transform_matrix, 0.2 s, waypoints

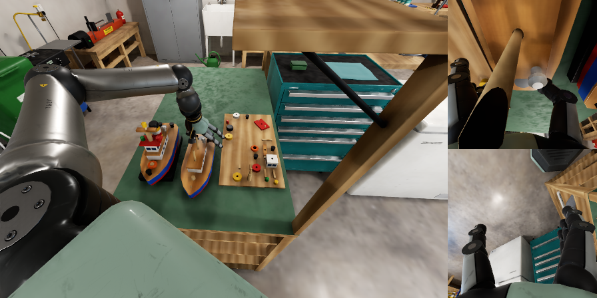R 379 -396 1134, 0 1 -100, 0 100 1, 126, tips 0 -75 145, 23 74 147, 0 74 147, -23 74 147. L 528 422 914, 22 3 -98, -34 94 -4, 32, tips 0 26 144, 23 -91 139, 0 -24 146, -23 -90 138. Base. Head 33 48. Camera 120 42 1465, 56 36 -75, 54 -84 0
right matrix: -1.000 -0.001 0.000 0.379 -0.001 1.000 0.006 -0.396 0.000 0.006 -1.000 1.134; gripper: 0.126; thumb: 0.000 -0.075 0.145; index: 0.023 0.074 0.147; middle: 0.000 0.074 0.147; ring: -0.023 0.074 0.147
left matrix: -0.914 -0.342 0.217 0.528 -0.343 0.939 0.035 0.422 -0.215 -0.042 -0.976 0.914; gripper: 0.032; thumb: 0.000 0.026 0.144; index: 0.023 -0.091 0.139; middle: 0.000 -0.024 0.146; ring: -0.023 -0.090 0.138
base: 0.000 0.000 0.000
head: 0.572 0.841

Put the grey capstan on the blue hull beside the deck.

right matrix: -1.000 -0.001 0.000 0.379 -0.001 1.000 0.006 -0.395 0.000 0.006 -1.000 1.134
left matrix: -0.914 -0.342 0.216 0.528 -0.344 0.939 0.034 0.422 -0.214 -0.044 -0.976 0.913; gripper: 0.042; thumb: 0.000 0.034 0.145; index: 0.023 -0.101 0.131; middle: 0.000 -0.025 0.146; ring: -0.023 -0.101 0.130
